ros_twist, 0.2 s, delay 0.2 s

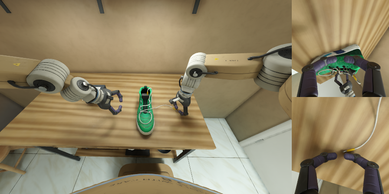R 438 -196 24, 0 0 -100, 93 37 0, 15, tips 0 -16 130, 0 16 131. L 429 130 102, 38 -43 -82, 91 -1 42, 15, tips 0 16 130, 0 -16 131. Base. Head 0 48. Camera 105 0 521, 67 0 -75, 0 -100 0

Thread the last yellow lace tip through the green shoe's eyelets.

right_twist: {linear: {x: 0.009, y: 0.004, z: 0.007}, angular: {x: 0.00, y: 0.00, z: 0.71}}
right_gripper: {position: 0.016}
right_thumb: {thumb_x: 0.000, thumb_y: 0.000, thumb_z: 0.000}
right_index: {index_x: 0.000, index_y: 0.000, index_z: 0.000}
left_twist: {linear: {x: 0.000, y: 0.000, z: 0.000}, angular: {x: 0.00, y: 0.00, z: 0.00}}
left_gripper: {position: 0.015}
left_thumb: {thumb_x: 0.000, thumb_y: 0.000, thumb_z: 0.000}
left_index: {index_x: 0.000, index_y: 0.000, index_z: 0.000}
cmd_vel: {linear: {x: 0.000, y: 0.000}, angular: {z: 0.00}}
head: {pan: 0.00, tilt: 0.00}
